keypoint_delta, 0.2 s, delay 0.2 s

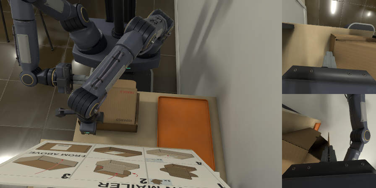R -155 759 491, 100 0 -5, 3 -84 54, 2. L -129 812 328, 0 99 11, 5 -11 99, 0. Base. Camera 890, 5 87 50, 100 -6 0

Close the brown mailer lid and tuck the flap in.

R499497485500494500500506502 L500501501500500501500500501 B500500500
